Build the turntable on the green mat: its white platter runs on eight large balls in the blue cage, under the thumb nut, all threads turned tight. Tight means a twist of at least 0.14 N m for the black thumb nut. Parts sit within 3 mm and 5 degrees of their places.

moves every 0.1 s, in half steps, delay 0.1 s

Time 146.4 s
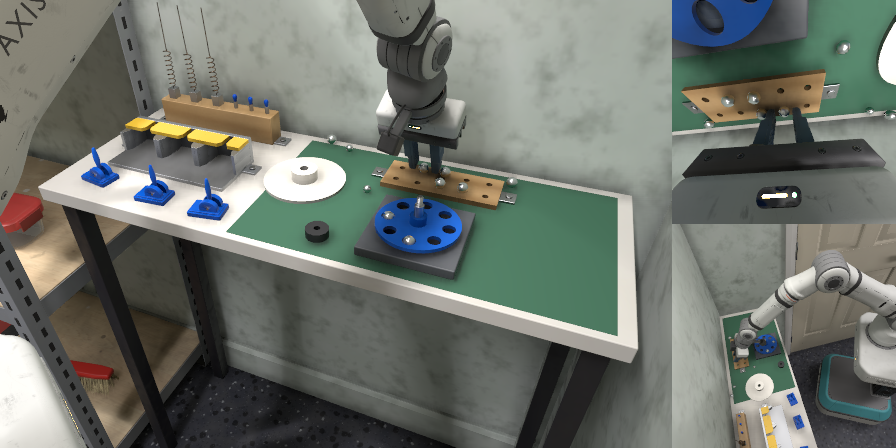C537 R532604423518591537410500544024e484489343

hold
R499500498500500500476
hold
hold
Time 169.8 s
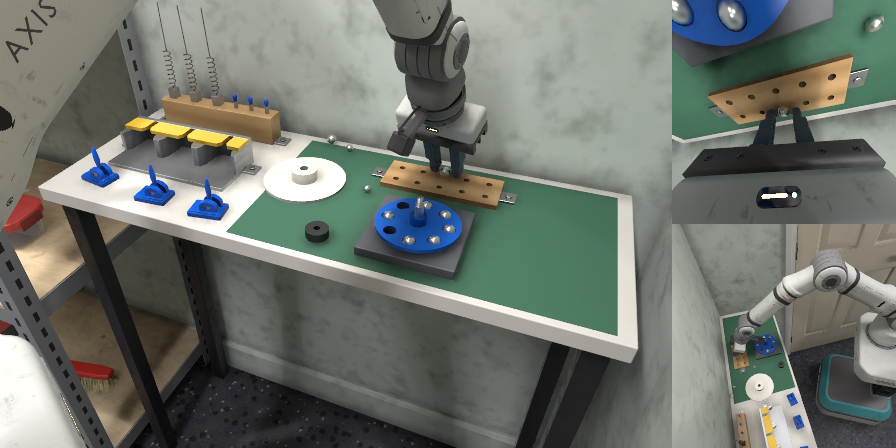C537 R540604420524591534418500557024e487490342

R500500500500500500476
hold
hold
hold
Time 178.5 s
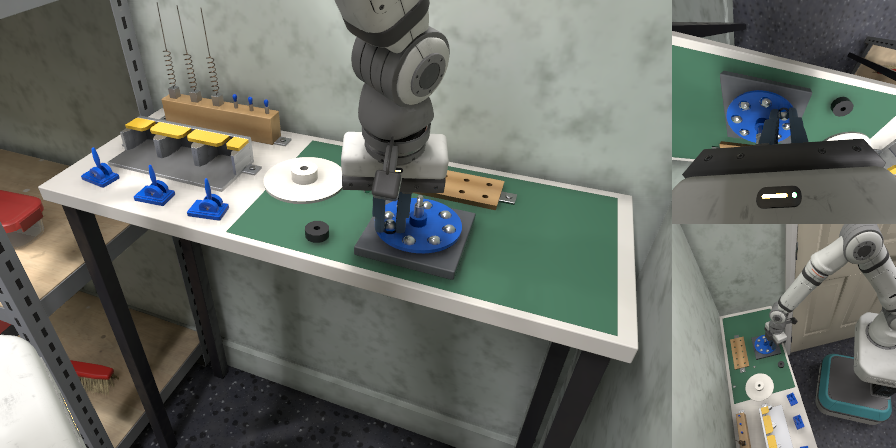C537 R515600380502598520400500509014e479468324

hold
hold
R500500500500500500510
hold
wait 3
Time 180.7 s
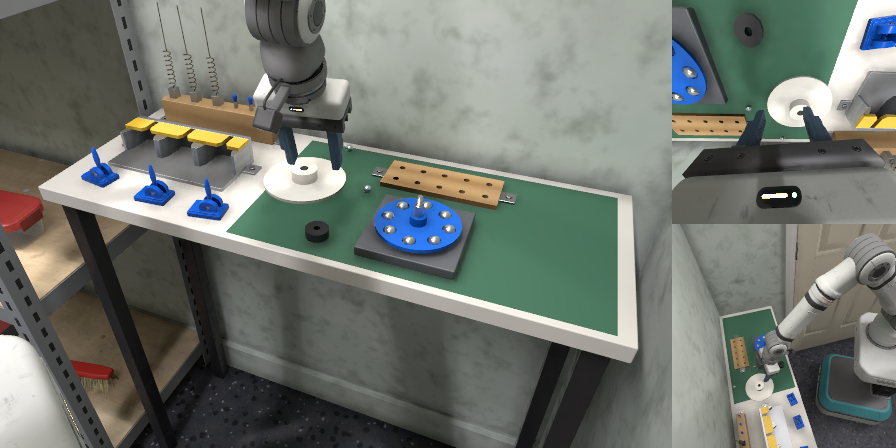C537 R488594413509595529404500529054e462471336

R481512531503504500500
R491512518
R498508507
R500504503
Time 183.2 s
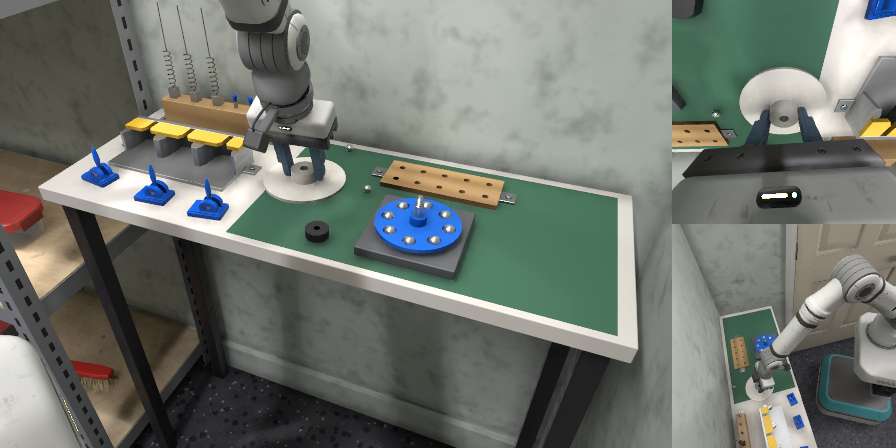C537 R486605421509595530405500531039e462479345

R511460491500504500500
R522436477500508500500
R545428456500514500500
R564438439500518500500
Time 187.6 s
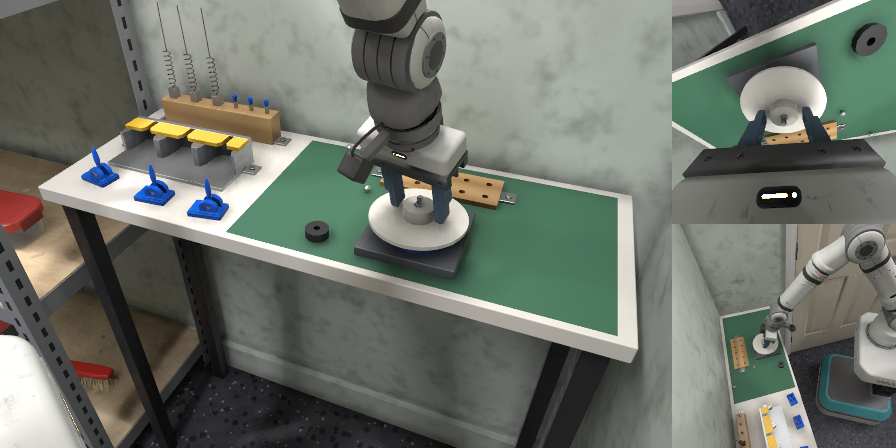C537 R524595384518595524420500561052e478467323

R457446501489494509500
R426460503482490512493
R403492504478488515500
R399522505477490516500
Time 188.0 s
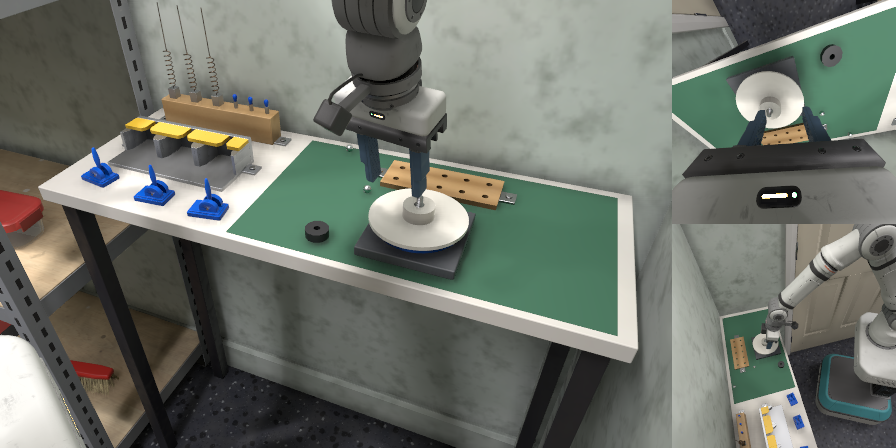C537 R511587385510598514417500556048e470462321

R407540503478490515500
R423540503483492511500
R443534502489494509500
R460528501492496506500
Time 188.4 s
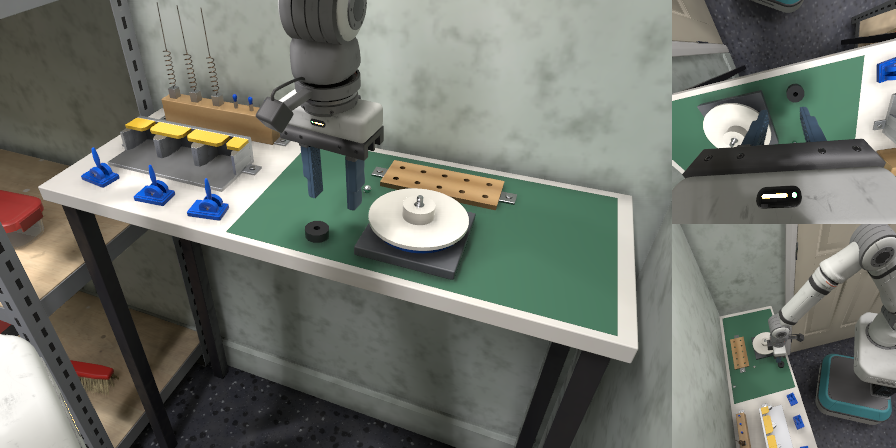C537 R495594385502600502414500551045e467466328

R478522502
R489516499
R496508498
R500504500
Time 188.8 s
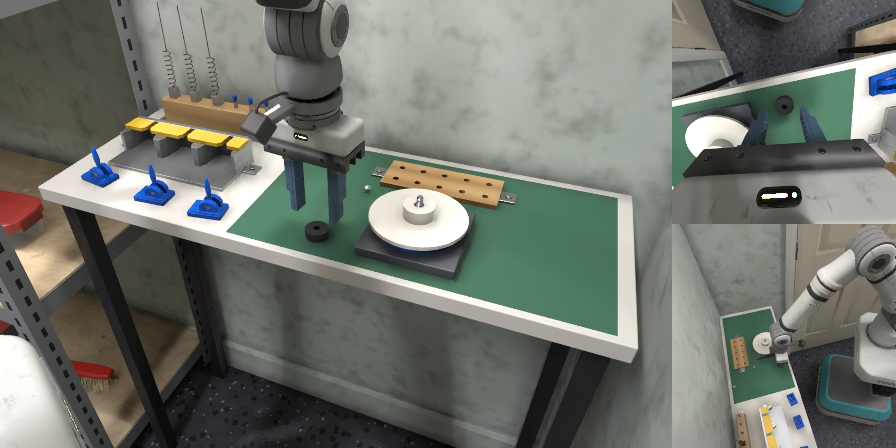C537 R492598385500600501413500550045e467468331

hold
hold
hold
R500508500
R500520500500500500496
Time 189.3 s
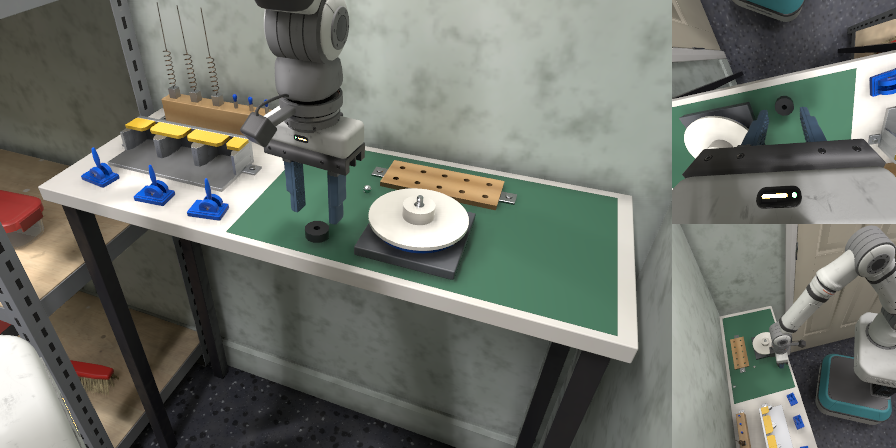C537 R492599385500600501413500550045e467468331

R499536498
R499544498
R500534500
R500516500
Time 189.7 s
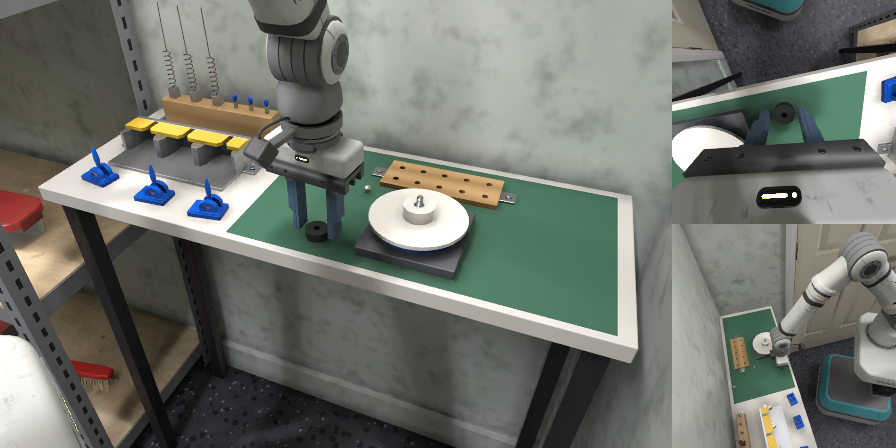C537 R492606385500600500413500550041e469472335

R500504500
hold
hold
R500498500500500500477
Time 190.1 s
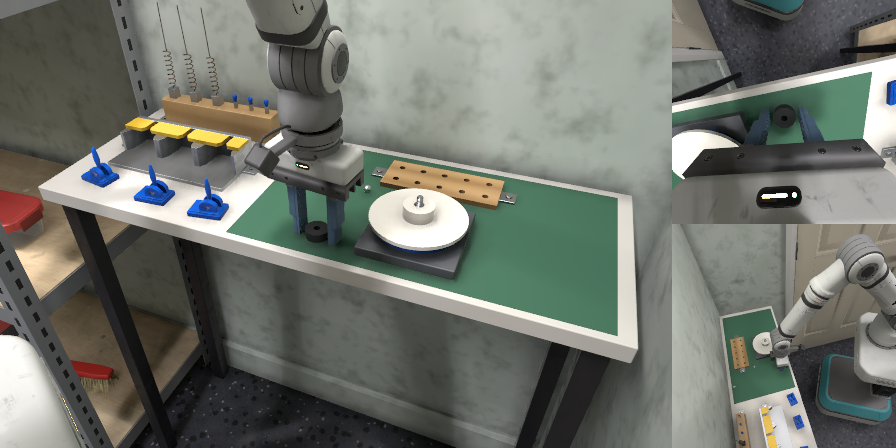C537 R492607385500600501413500550041e469472336

hold
hold
hold
hold
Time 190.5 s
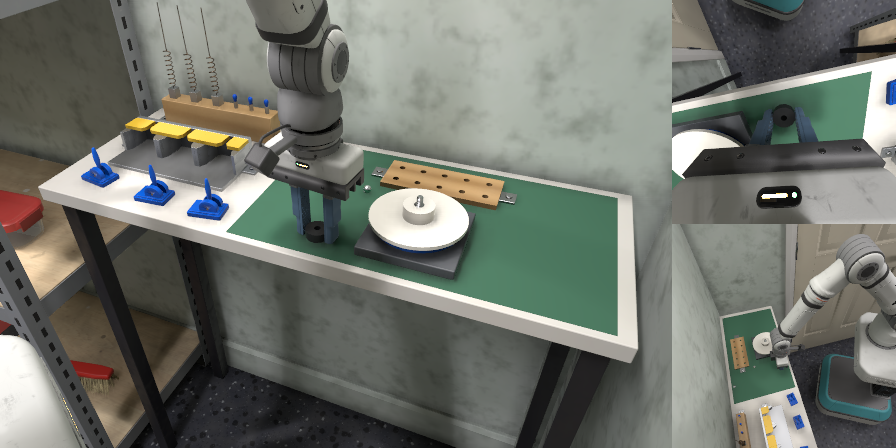C537 R492607385500600501413500550030e469472336

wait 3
R500496500
R503490500
R510470500500496500500
R524450498500488500500
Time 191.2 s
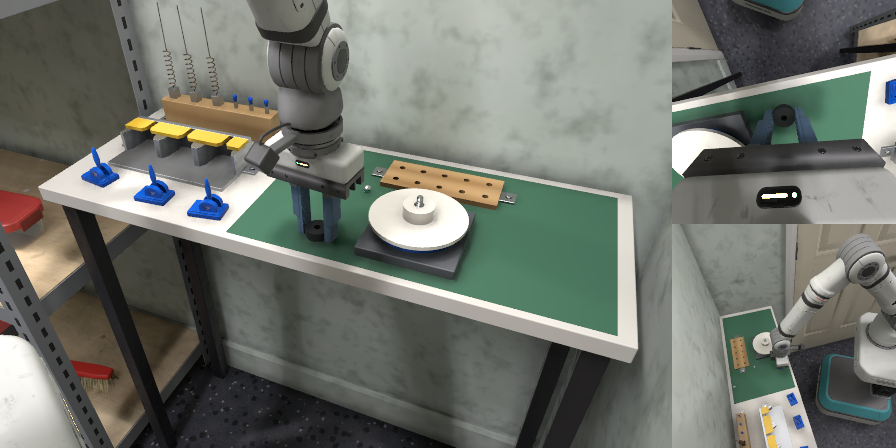C537 R492605385500600501413500550030e469471334

R550438498500478500500
R574438497498470501500
R589446495498466501500
R593456494500466500500
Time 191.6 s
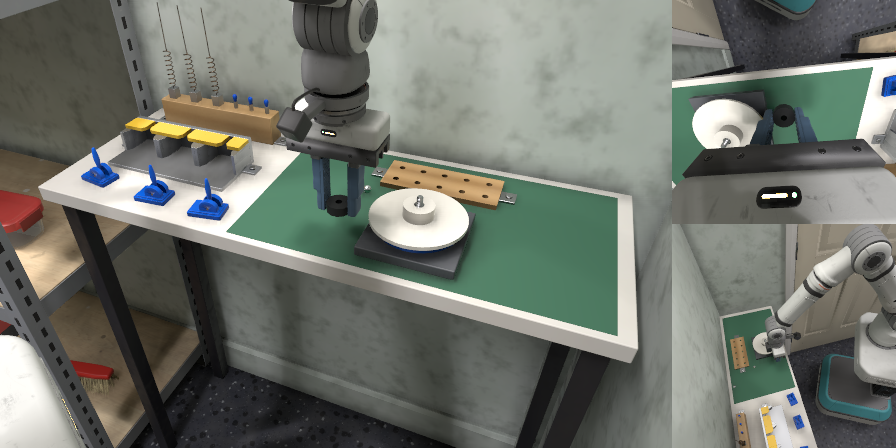C537 R504593385500600500406500535030e472468328

R589466495502470499500
R582476496500476500500
R559492496499484498500
R537504498499492498500
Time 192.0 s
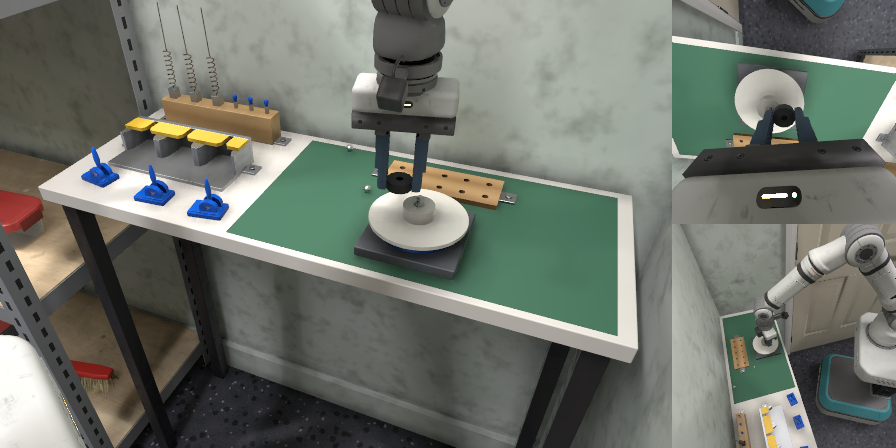C537 R521587384499600501401499516030e479470326

R516508500
hold
R500504500
R499504498
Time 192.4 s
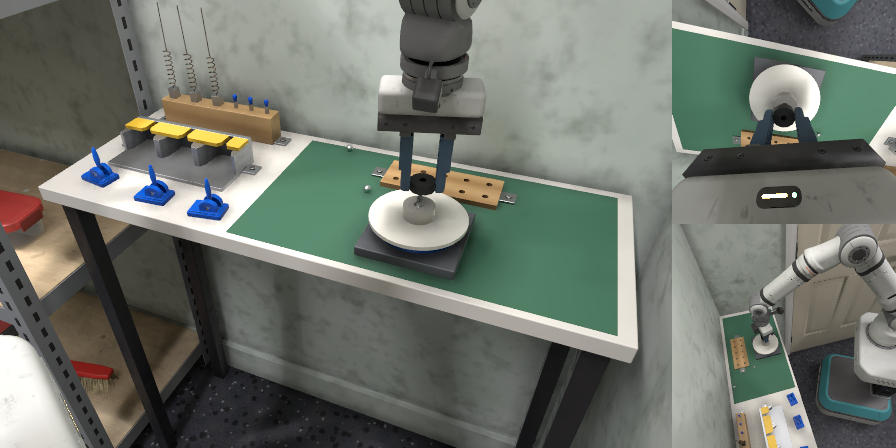C537 R524588384500600500401500514030e481471327

R499504498
R500504500
hold
hold
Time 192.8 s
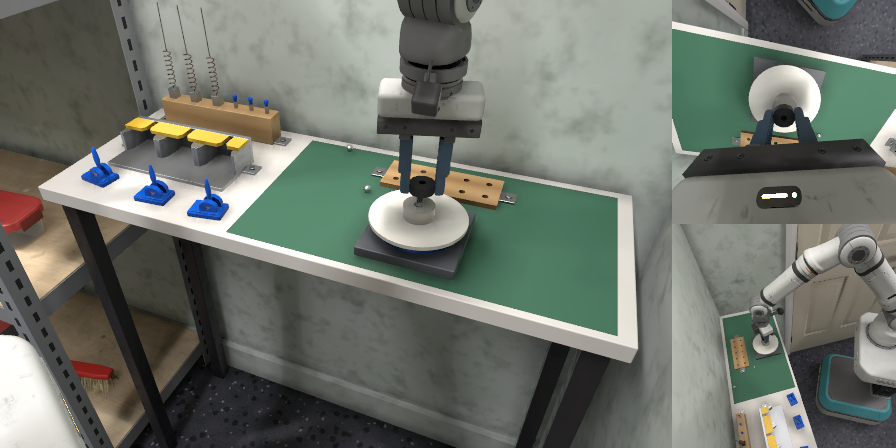C537 R524589384500600500401500514030e481471327

hold
R499500498
R499502498500494500500
R499504498500474500500
R499504498500450500500
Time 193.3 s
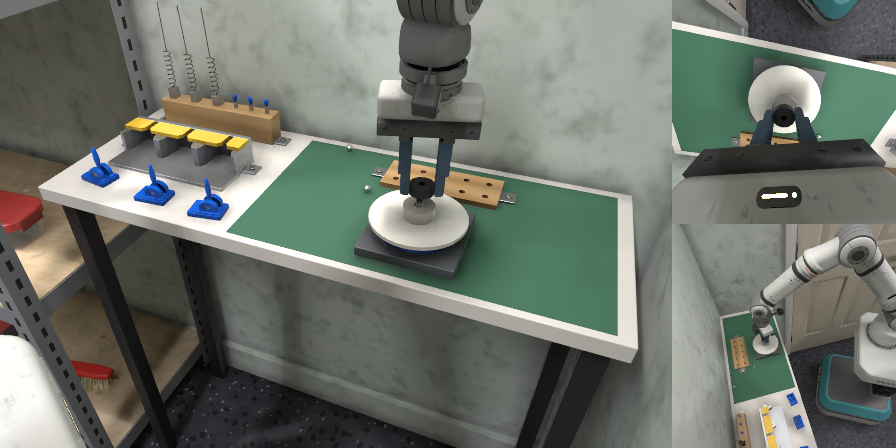C537 R524590384500600500401500510030e481471327

R499504498500420500500
R498504501500400500500
R498504501500396500500
R500504500500406500500
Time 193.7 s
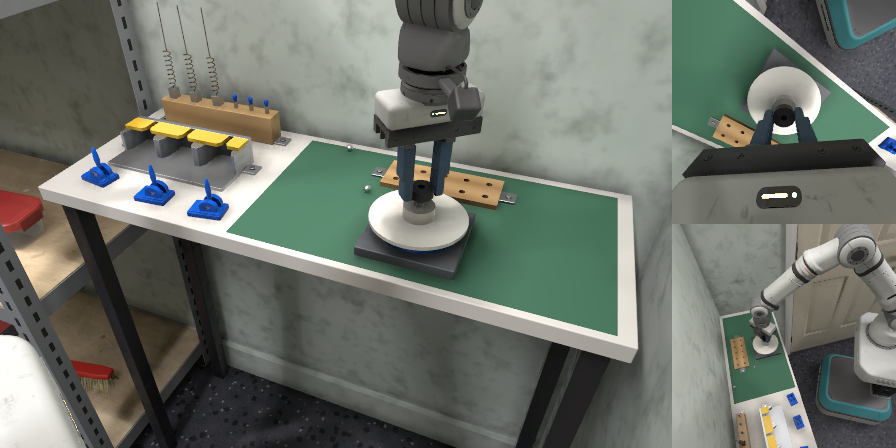C537 R524591384500600500415500447030e481472327

R499504498500442500500
R500506500500476500500
R500506500
hold
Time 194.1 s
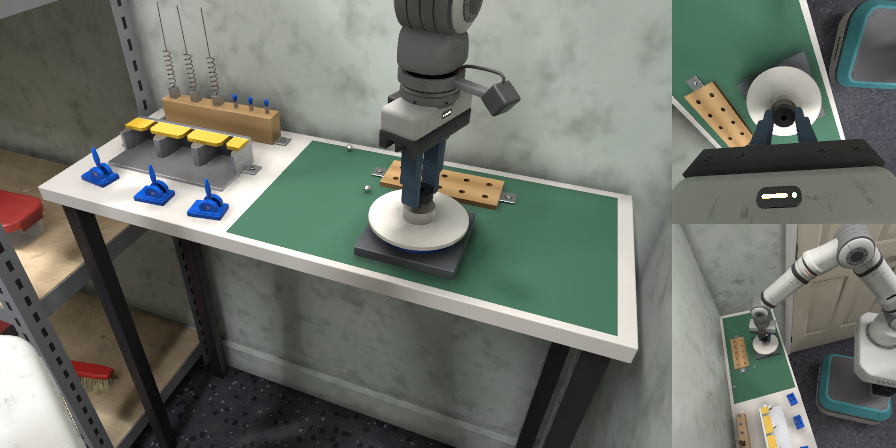C537 R524592384500600500433500426030e481472328

hold
R500502500500522500500
R500502500500548500500
R500502500500578500500
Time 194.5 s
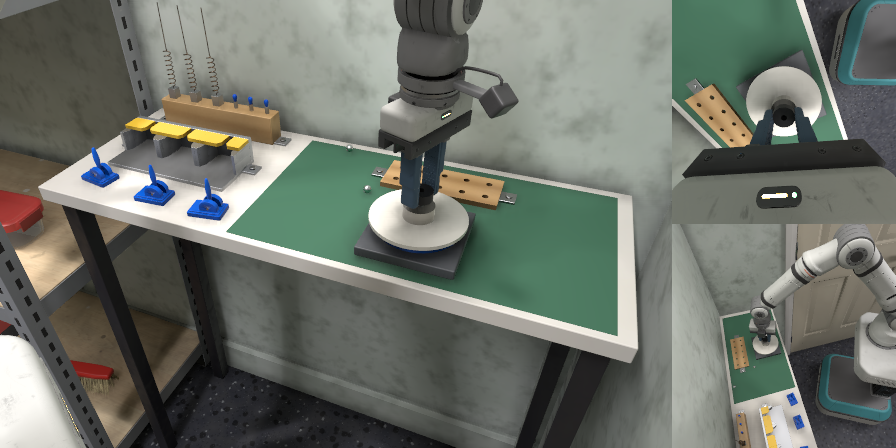C537 R524592384500600500423500437030e481472328

R501502502500600500500
R501502502500614500500
R501502502500616500500
R501502502500616500500
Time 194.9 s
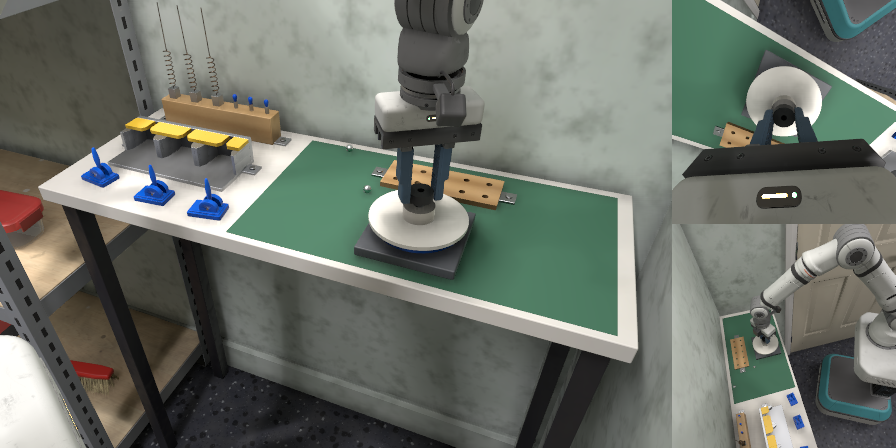C537 R524592384500600500400500505030e482472328

R501502502502618499500
R501502502502618499500
R501502502500616500500
R501502502500616500500
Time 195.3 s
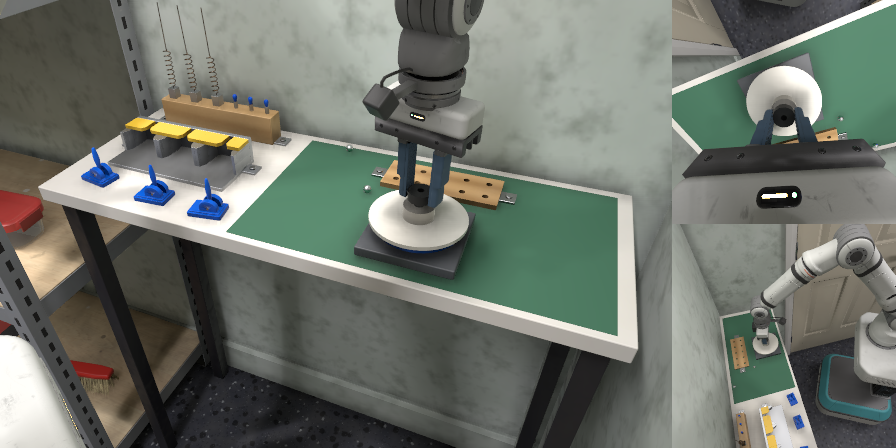C537 R524592384500600500434500576030e482472328

R501502502500616500500
R503502503502616499500
R503502503502618499500
R501502502502618499500
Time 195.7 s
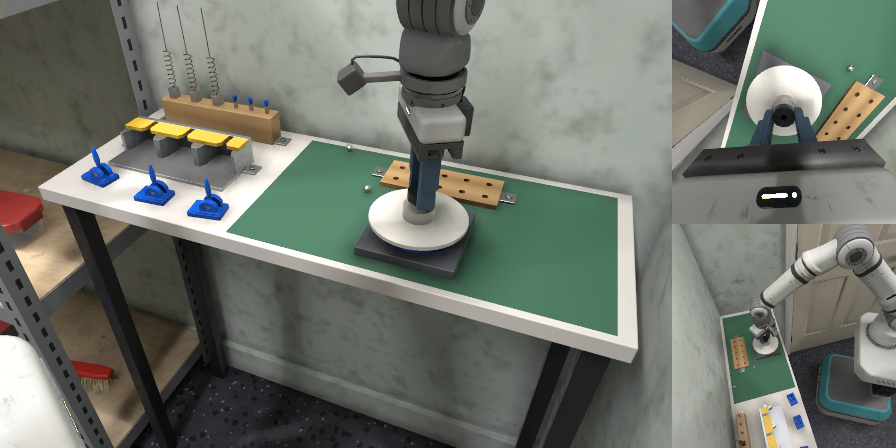C537 R524592383500600500520500598029e482472328

R501500502500616500500
R501500502500616500500
R501500502502616499500
R501500502502618499500
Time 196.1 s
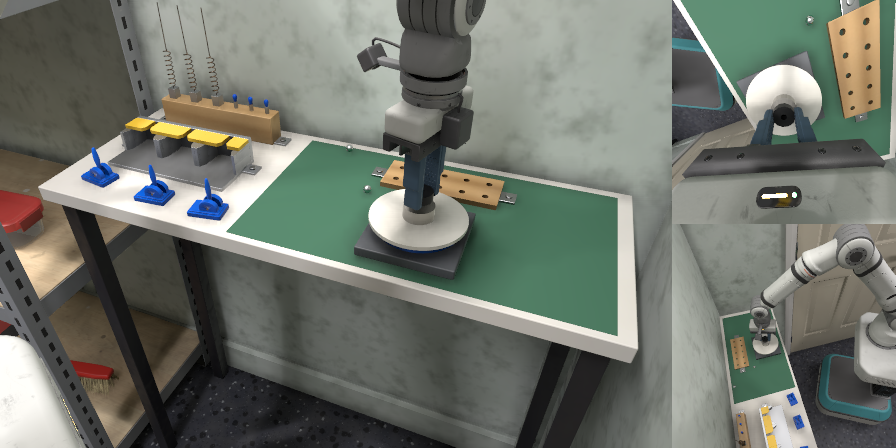C537 R524592383500600500578500562029e482472327

R503500503500616500500
R503500503500616500500
R503500503502612499500
R503500503502590499500
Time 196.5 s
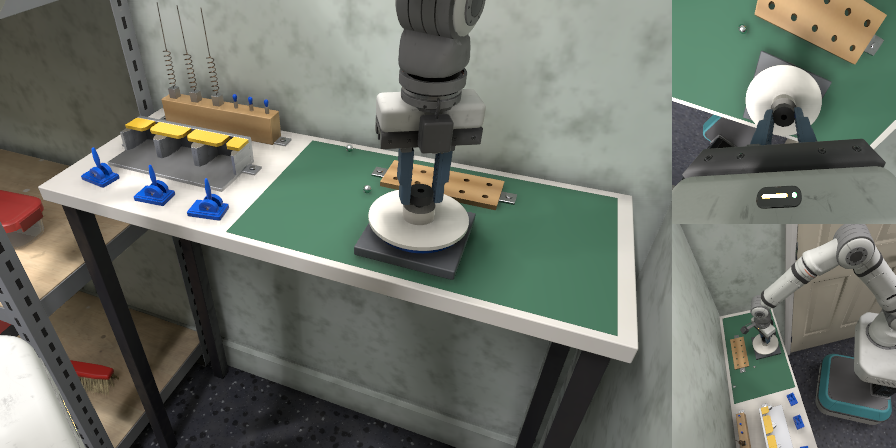C537 R524592383500600500599500488029e482472327

R504500502500562500500
R504500502500534500500
hold
hold
